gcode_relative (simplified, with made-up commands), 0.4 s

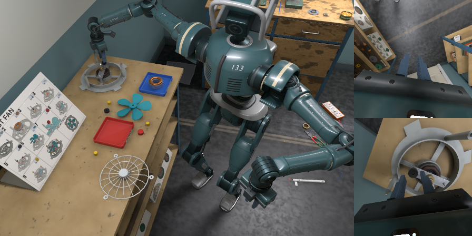R 223 -726 95, -1 -1 -100, 26 97 -1, 36. L 429 366 149, 0 0 -100, 20 98 0, 20. Base. Camera 903 475 1065, -48 -45 -75, -67 74 -2

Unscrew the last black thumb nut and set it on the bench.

T1 G91 G1 X-0.1 Y0.1 Z-3.7 A0.2 B-0.3 C-0.1 S36.3
